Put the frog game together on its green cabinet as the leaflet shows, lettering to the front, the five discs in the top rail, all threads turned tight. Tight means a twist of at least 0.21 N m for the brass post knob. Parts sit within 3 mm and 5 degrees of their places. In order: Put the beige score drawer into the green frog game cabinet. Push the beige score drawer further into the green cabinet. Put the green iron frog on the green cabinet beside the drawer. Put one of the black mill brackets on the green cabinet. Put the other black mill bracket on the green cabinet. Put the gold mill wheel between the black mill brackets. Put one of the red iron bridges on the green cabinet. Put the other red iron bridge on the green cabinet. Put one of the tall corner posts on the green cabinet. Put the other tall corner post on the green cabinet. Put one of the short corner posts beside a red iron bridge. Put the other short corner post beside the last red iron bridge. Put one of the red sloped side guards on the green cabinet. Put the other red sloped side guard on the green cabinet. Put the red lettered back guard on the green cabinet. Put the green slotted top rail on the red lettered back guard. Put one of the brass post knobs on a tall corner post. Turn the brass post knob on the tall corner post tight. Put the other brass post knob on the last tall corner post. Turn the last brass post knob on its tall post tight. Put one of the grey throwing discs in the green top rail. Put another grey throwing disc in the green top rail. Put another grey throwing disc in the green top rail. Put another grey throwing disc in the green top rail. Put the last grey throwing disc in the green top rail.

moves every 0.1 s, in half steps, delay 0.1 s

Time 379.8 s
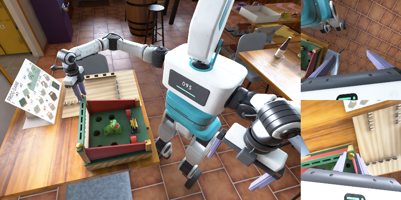C547 R405673419500600500494500600037e447618480 L567630301500600500572500430128e641573310

R500500500500394500500
R500500500500394500500
R500500500500396500500
R500500500500396500500
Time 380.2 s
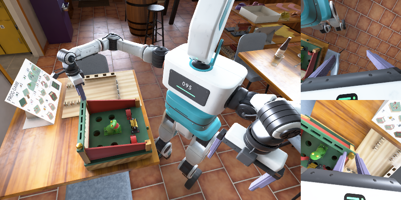C547 R405673419500600500424500564037e447618480 L567630301500600500572500430128e641573310

R500500500500394500500
R500500500500394500500e502494501
R500500500500394500500
R500500500500394500500
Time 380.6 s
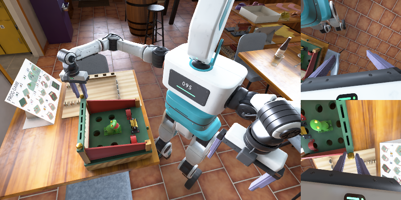C547 R405673419500600500401500489037e447618480 L567630301500600500572500430128e641573310

R500502500501396498500
R500500500501396498500
R500500500500394500500
R500500500500394500500
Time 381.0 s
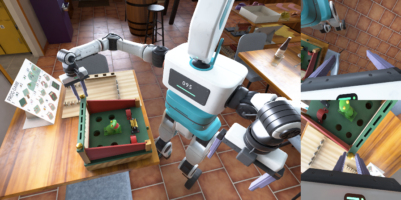C547 R405673419500600500440500420037e447618480 L567630301500600500572500430128e641573310

R500500500500394500500
R500500500500394500500
R500500500500396500500e502494501 Le499500502
R500500500500396500500
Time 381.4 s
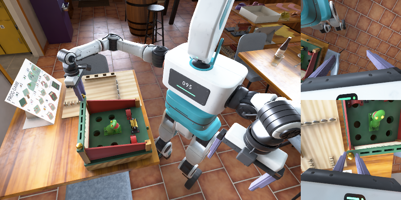C547 R405673419500600500517500401037e447618480 L567630301500600500572500430128e641573310

R500498500500402500463
R500502500501444498500
R500502500500494500500
R500502500500548500500
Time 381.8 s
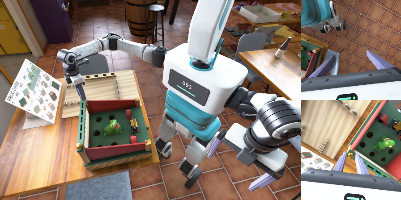C547 R405673419500600500565500424027e447618480 L567630301500600500572500430128e641573311

R500502500500586500500
R500502500500602500500
R500502500500604500500
R500502500500604500500
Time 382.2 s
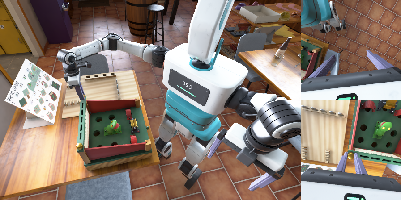C547 R405673419500600500506500400027e447618480 L567630301500600500572500430128e641573311

R500502500500604500500
R500502500500604500500e502494501 Le499500502
R500502500500604500500
R500502500500604500500
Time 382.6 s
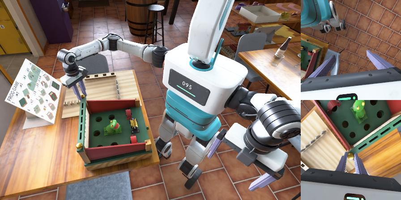C547 R405673419500600500433500426027e447618480 L567630301500600500572500430128e641573311

R500502500500604500500
R500500500500604500500
R500500500500604500500
R500500500500604500500
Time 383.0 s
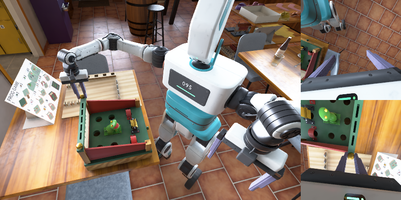C547 R405673419500600500400500496027e447618480 L567630301500600500572500430128e641573311

R500500500500604500500
R500500500500604500500
R500500500500604500500e500494500 Le500502500
R500500500500604500500
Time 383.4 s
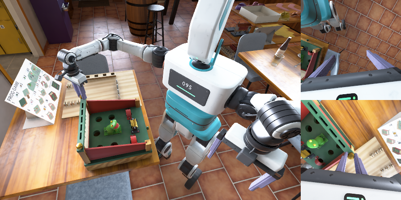C547 R405673419500600500428500569027e447618480 L567630301500600500572500430128e641573311

R500500500500604500500
R500500500500604500500
R500500500500604500500
R500500500500604500500
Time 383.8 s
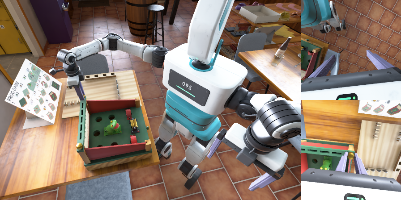C547 R405673419500600500499500600027e447618480 L567630301500600500572500430128e641573311

R500500500500604500500
R500500500500604500500
R500500500500604500500e501496498
R500500500500604500500
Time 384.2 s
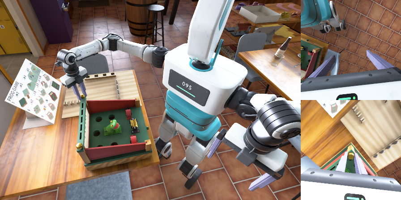C547 R405673419500600500571500570027e447618480 L567630301500600500572500430128e641573311

R500500500500604500500
R500500500500604500500
R500500500500596500510
R500500500500564500500
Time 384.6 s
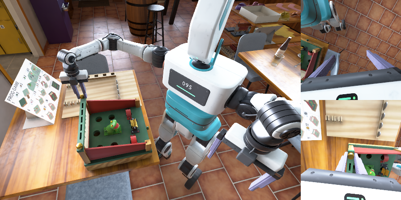C547 R405673419500600500600500499027e447618480 L567630301500600500572500430128e641573311

R500500500500528500500
R500500500500508500500
hold
hold
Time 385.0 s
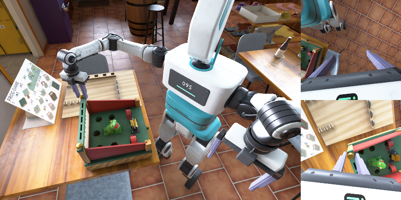C547 R405673419500600500597500477037e447618480 L567630301500600500572500430128e641573311

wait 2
R500500500500456500500
R500500500500410500500
R500500500500396500500e500494500 Le499500502
R500500500500396500500
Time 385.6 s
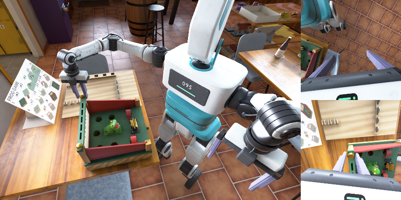C547 R405673419500600500598500521037e447618480 L567630301500600500572500430128e641573311

R500498500500394500500
R500500500500394500500
R500500500500394500500
R500500500500394500500
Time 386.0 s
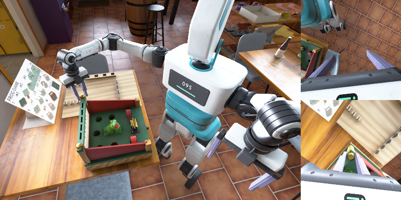C547 R405673419500600500552500585037e447618480 L567630301500600500572500430128e641573311

R500500500500396500500
R500500500500396500500
R500500500500394500500e502496501
R500500500500394500500
